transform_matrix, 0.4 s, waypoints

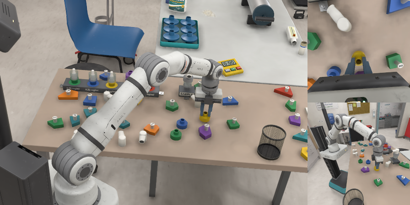R 722 -164 39, 0 0 -100, 48 -88 0, 21. Base. Camera -646 -695 1109, 70 41 -58, 54 -84 5
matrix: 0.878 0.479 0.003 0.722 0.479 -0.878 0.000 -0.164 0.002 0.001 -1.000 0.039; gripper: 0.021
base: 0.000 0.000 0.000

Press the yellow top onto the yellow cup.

matrix: 0.875 0.483 0.003 0.716 0.483 -0.875 0.000 -0.155 0.002 0.001 -1.000 0.099; gripper: 0.009
